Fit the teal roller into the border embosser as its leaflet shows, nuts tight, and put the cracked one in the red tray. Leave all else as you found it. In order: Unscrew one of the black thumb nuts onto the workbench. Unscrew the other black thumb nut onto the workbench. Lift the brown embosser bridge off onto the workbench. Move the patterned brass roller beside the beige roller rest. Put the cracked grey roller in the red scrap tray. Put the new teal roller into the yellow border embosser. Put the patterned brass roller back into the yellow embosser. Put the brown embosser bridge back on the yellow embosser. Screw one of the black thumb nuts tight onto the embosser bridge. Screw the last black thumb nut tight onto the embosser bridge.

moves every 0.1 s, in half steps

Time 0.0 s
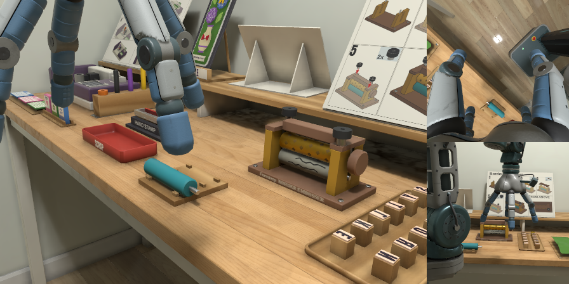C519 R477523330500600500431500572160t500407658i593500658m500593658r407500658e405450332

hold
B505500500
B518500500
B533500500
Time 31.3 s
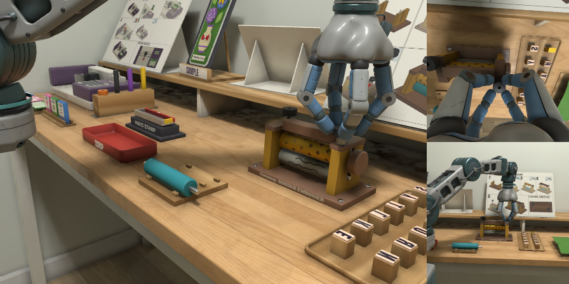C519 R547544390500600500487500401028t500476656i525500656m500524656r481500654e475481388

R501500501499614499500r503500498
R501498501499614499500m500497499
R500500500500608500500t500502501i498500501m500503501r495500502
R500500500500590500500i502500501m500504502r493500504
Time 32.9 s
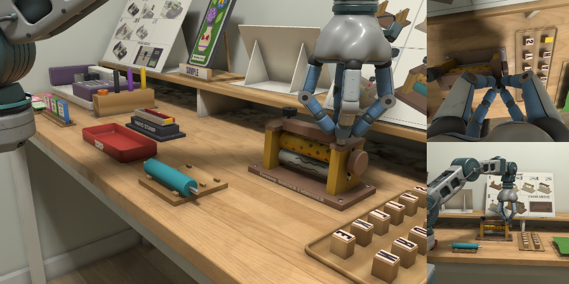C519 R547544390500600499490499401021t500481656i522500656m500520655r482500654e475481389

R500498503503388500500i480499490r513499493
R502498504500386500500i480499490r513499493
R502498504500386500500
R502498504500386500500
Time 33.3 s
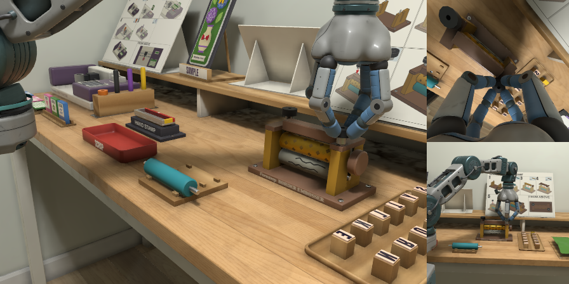C519 R547544389500600500567500426020t500481656i522500656m500520655r482500654e475479387

R500498506500386500500
R500498506500386500500
R499498507500386500500
R499498507501386501500
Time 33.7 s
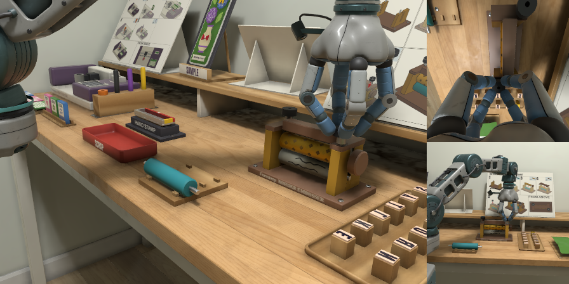C519 R548544389500600500600500500020t500481656i521500656m500520655r482500654e475478385

R499498507501386501500
R498498509500386500500i481499490r514499492
R498498509500388500500
R496498507500386500500i481499490r514499492
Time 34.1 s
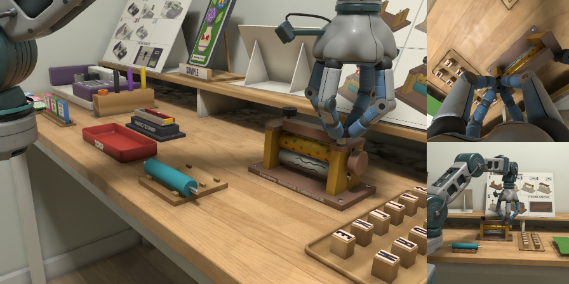C519 R548544389500600500567500574020t500481656i521500656m500520655r482500654e476477383

R496498507500386500500i481499490r514499492
R495498509500390500500i481499491r514499493
R495498506499410501500i481498491r514499493
R495498506499436501500i481498491r514498493e499500507
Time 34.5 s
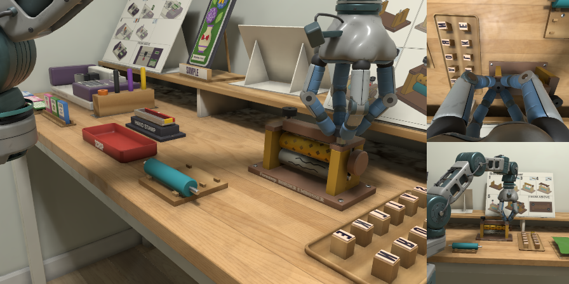C519 R548544389500600500502500600020t500480656i521500656m500520655r482500654e476476382

R495494506500466500500i481498490r515498492
R495492506i481498490r515498492
R493492505i481498490r515498492
Ri481498490r515498492
Ri481498490r515498492
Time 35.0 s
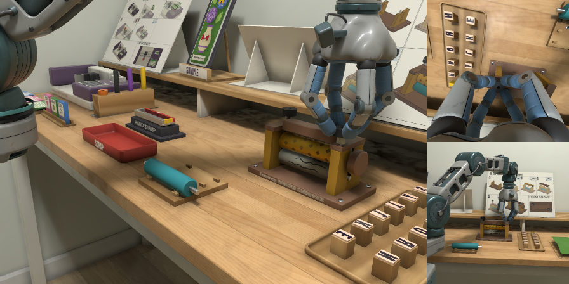C519 R548544390500600500492500600020t500480656i521500656m500520655r482500654e476476382

Ri481498490r515498492
Ri481498490r515498492
R493496505i481497490r515498492
R493498505i481497490r515497492
Ri481497490r515497492
Ri481497490r515497492
Ri481497490r515497492
Ri481497490r515497492
R493498505500492503500t500511495i481497490r515497492
R493498505499454501500i481497490r515497492
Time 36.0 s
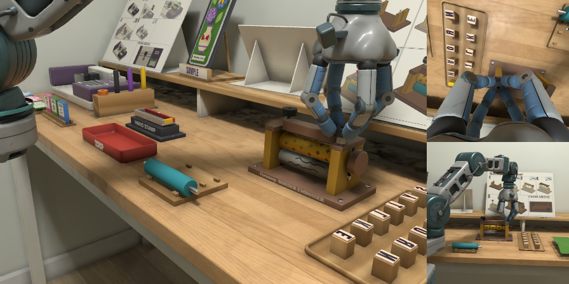C519 R548544390500600500485500599020t500480656i521500656m500520655r482500654e476476382

R493498505499414501500i481497490r515497492
R493498505500392500500i481497490r515497492
R494498503501386501500i481496490r515497492
R494498503500386503500i481496490r515496492
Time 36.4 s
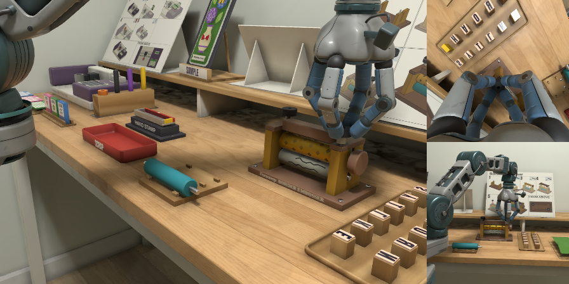C519 R548544390500600500420500560020t500480656i521500656m500519655r482500654e476475380

R494498503499396501500i481496490r515496492
R496494502500434500500i481496490r514496492
R496492502i480496490r514496492
Ri480496490r514496492
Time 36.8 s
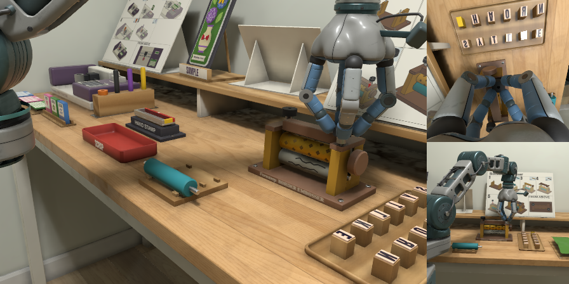C519 R548543390500600500403500524021t500480656i522500657m500519655r482500654e477475379

R496492502i480496489r514496492
Ri480496489r514496492
Ri480496489r514496492
Ri480496489r514496492
R496496502i480496489r514496492
R496498502t500509496i485497492m500489494r511497494
Rt500503499i495499498m500496498r504499498
Rt500499500i501500500m500501500r499500500
R497498500t500497500i503500500m500503500r497500500
Rt500497500i503500500m500504500r496500500
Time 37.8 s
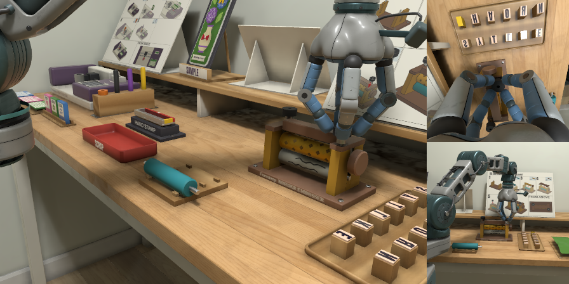C519 R548543390500600500403500524026t500477657i525500657m500521655r480500654e476475379

Rm500503500
Rm500501500r499500500
R500500500500500500500m500499500r501500500
R500500500500508500500r501500500
R500500500500546500500
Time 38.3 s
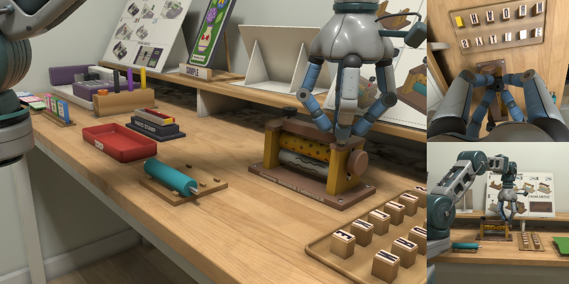C519 R547543390500600500403500526028t500476657i526500657m500523655r479500654e476475379

R500500500500588500500
R499500501500608500500
R500500500500614500500
R499500499500614500500t500501499
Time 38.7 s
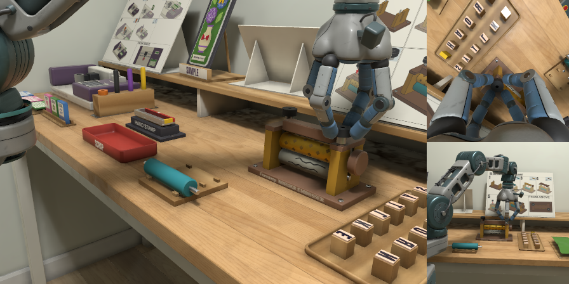C519 R548543390500600500445500584029t500475657i526500657m500522655r479500654e476475381

R499500499500612500500
R500500500500612500500
R500500500499614501500
R497500500500614500500r502500499
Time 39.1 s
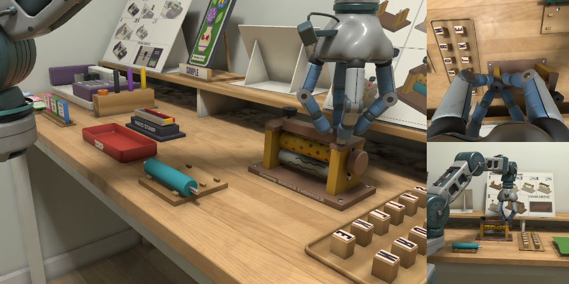C519 R548543390500600500525500597028t500475657i526500657m500522655r478500655e476476383

R497500500500612500500
R497500500500612500500r503500499
R500500500501612501500
R499500501500612500500r505500498
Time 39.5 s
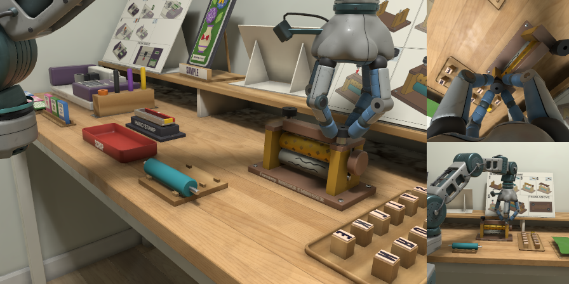C519 R548543390500600500589500546028t500476656i526500657m500522655r476500655e476477384

R497500500500614500500
R499500501500614500500r505500498
R499500501500612500500r505500498
R500500503500612500500r505500498
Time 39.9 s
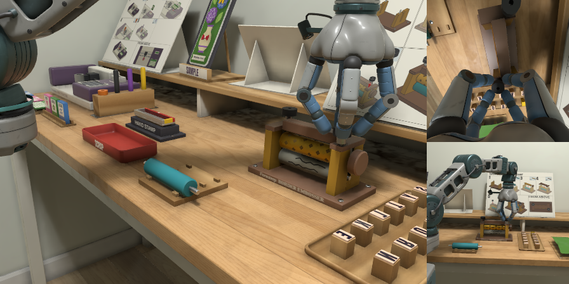C519 R548544390500600500594500465028t500476656i526500657m500523655r478500655e475478386

R500498503500612500500r505500498
R500500503500612500500r505500498
R499500501500612500500
R500498503500612500500r505500498
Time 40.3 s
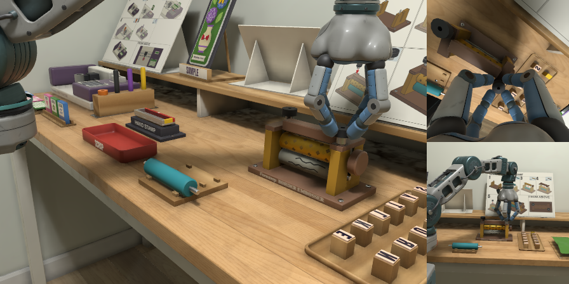C519 R547544390500600500537500407029t500476656i526500657m500523656r479500654e476480387

R500500503500612500500m500498499
R500500500499614499500r504500498e499512513
R500498500499614499500
R500498503499612499500e498516511
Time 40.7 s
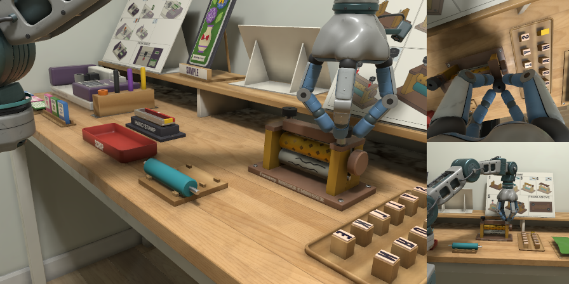C519 R547543390500600500456500410029t500476656i526500657m500523655r481500654e475483389

R500502500500608500500m500498499r502500499
R500502500500588500500m500498499r499500500
R500502503500562500500
R500502500500532500500m500499500r499500500
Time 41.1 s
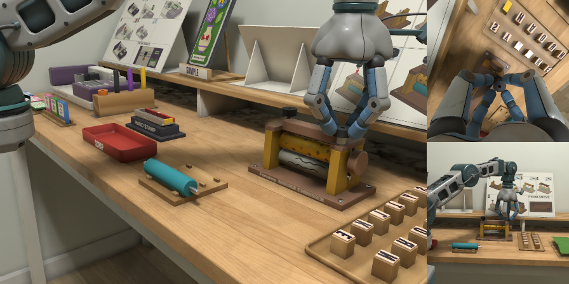C519 R547543390500600500410500456028t500476656i527500657m500522655r481500653e476487392

Rr498500501
R500500500499502499500
Rt500502501i496500500m500501503r496500504
Rm500505502
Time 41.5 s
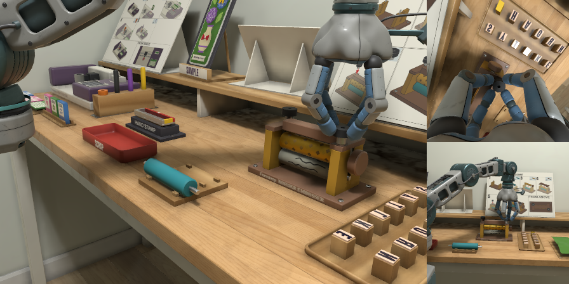C519 R547543390500600500408500461027t500476657i526500657m500522655r479500655e476487392

Rt500503501i496500500m500505502r499500503
Rt500504500i501500500r502500501
Rt500502499i496500498m500497499r502500499
Rt500505497i490500496m500490497r507500496
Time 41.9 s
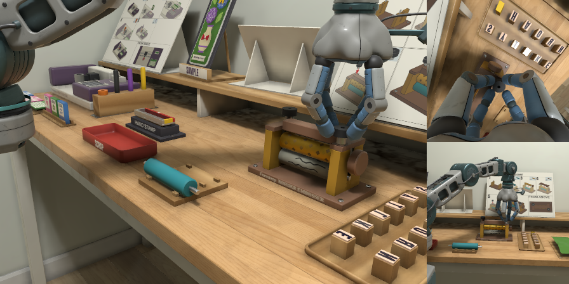C519 R548543390500600500408500460027t500478657i525500657m500525657r479500657e476487392

Rt500505497i488500495m500489496r508500496
Rt500506497i488500495m500491496r508500496
Rt500507497i486500494m500491496r509500496
Rt500509496i484500493m500489495r511500495
hold
Rt500510496i482500492m500487494r513500494
Rt500511494i480500490m500485492r515500492
R499498501500492500500t500512494i478500489m500483491r517500491
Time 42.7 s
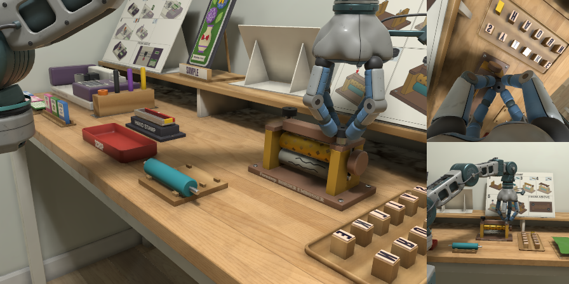C519 R548544390500600500408500460022t500480656i523500657m500521655r482500655e476487392

R499498501500452500500
R499498499500410500500
R500498500501392501500e498484479
R500498500501388501500e499484480
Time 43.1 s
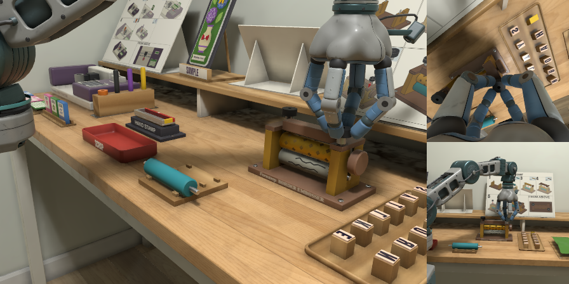C519 R547544390500600500450500413022t500480656i523500657m500521655r482500655e475484389

R501498501500388500500e498486490
R500498503501396499500
R501496501500434500500
R500492503500474500500
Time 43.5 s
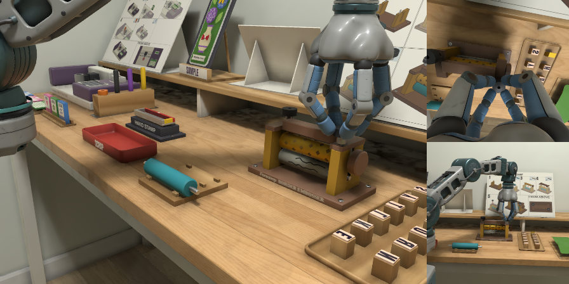C519 R547544390500600500509500400022t500480656i523500657m500521656r482500655e475482388

hold
Rm501482490r516499491
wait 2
R502496504
R502498504
hold
R502498504
Ri478499488m501482490r516499491
Rm501482490r516499491
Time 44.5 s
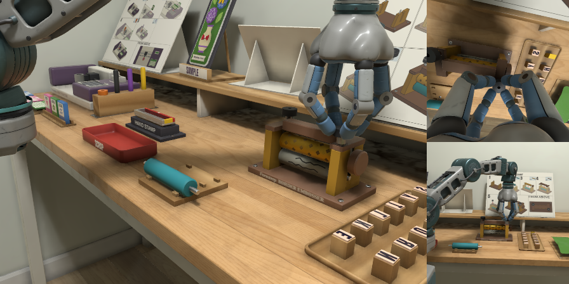C519 R547544390500600500509500400022t500480656i523500657m500521656r482500655e475482388

R502498504500494500500m501482490r516499491
R502498504500454500500m501482491r516499491
R502498504501412499500m501482491r516499491
R502498504501392499500i478499489m501482491r516499491
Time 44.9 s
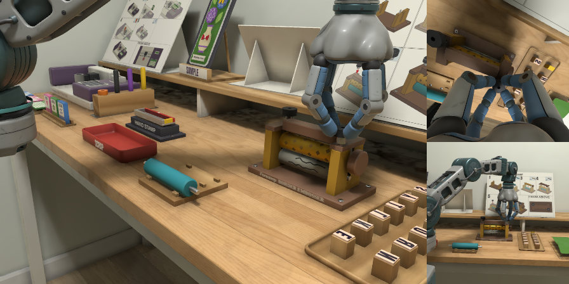C519 R547544390500600500531500405022t500480656i522500657m500521656r481500656e475481387

R502498504500388500500m501481490r517499491
R500498506500386500500m501481490r517499491
R500498506500394500500m501482490r517499491
R499496507500432500500t500511495i479499489m501482490r517499491
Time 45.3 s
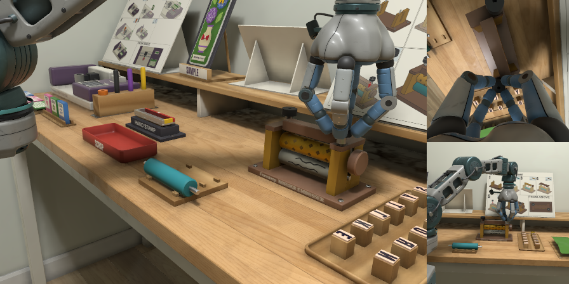C519 R547544389500600500594500466022t500480656i522500657m500521656r481500656e475480386

R499492507m501481490r517499491
Ri479499489m501481490r517499491
Ri479499489m502482491r517499491
Ri479499489m502482491r517499491
Ri479499489m502481490r517499491
Ri479499489m502481490r517499491
R499496507i479499489m502481490r517499491
R499498507i479499489m502481490r517499491
Ri479499489m502481490r517499491
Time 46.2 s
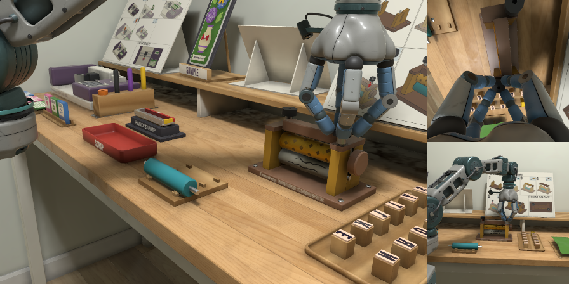C519 R548543389500600500597500477022t500480656i522500657m500521656r481500656e476480386

Ri479499489m502481490r517499491
Ri479499489m502481490r517499491
Ri479499489m502481490r517499491
R499498507500492500500i479499489m502481490r517499491
R499498507500454500500i479499489m502481490r517499491
R499498507500412500500i479499489m502481490r517499491
